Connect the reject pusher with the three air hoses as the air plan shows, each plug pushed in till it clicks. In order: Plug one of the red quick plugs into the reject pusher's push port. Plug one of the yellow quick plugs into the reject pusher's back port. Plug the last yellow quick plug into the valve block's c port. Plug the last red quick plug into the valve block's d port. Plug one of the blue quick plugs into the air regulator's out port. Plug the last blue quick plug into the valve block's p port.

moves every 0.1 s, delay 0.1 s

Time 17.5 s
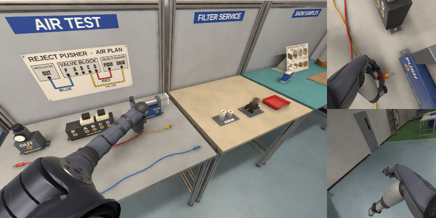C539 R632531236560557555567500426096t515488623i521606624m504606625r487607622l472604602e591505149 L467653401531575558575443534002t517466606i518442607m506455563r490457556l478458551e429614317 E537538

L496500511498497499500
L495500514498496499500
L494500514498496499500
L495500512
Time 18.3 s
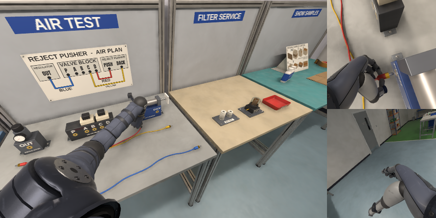C539 R632531236560557555567500426096t515488623i521606624m504606625r487607622l472604602e591505149 L464653409529577557571443541002t517466606i518442607m506455563r490457556l478458551e433611322 E537538

hold
L500501501
L500501502
L499501503
L498500504
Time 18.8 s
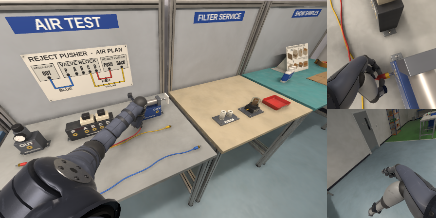C539 R632531236560557555567500426096t515488623i521606624m504606625r487607622l472604602e591505149 L464653410529577557571443541002t517466606i518442607m506455563r490457556l478458551e434611322 E537538

L498500504
L499499503
L499499503
L498500504
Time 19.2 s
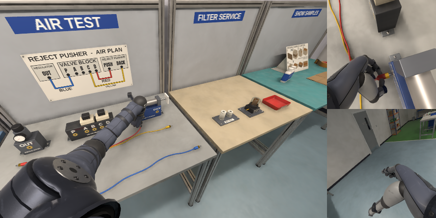C539 R632531236560557555567500426096t515488623i521606624m504606625r487607622l472604602e591505149 L463653411529577557571443541002t517466606i518442607m506455563r490457556l478458551e434610323 E537538

L498500503t503491495
Lt503489494i502510496
Lt503487492i502512494
Lt504486491i503514493
Lt504483489i504516491
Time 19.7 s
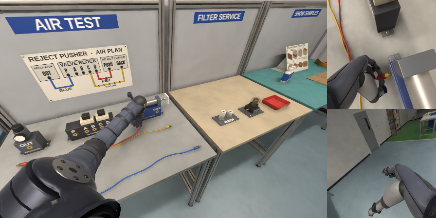C539 R632531236560557555567500426096t515488623i521606624m504606625r487607622l472604602e591505149 L463653412529577557571443541002t517466606i518442607m506455563r490457556l478458551e434610324 E537538

L498500504t504482489i504517490
L497500506
L496500507
L496500508
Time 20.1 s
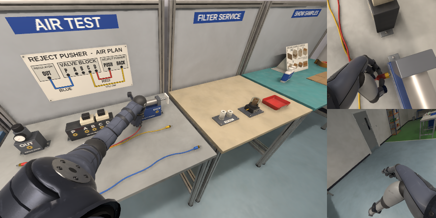C539 R632531236560557555567500426096t515488623i521606624m504606625r487607622l472604602e591505150 L463653413529577557571443541002t517465606i518442607m506455563r490457556l478458551e435610324 E537538

L495499509
L494499510
L494499512
L493499513
